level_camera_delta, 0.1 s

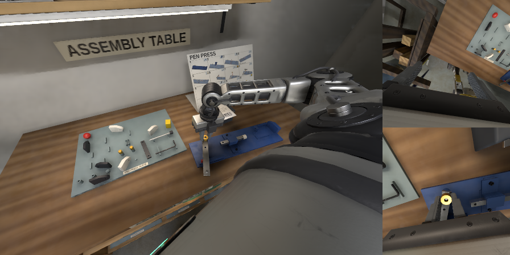R 61 435 338, -1 100 -1, 94 1 33, 24. L -530 94 10, 0 100 0, 79 0 62, 110. Base. Head -38 48. Camera 1344, 0 74 67, 100 0 0

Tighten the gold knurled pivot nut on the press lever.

R500500500499554500476 L500500500 B500500500
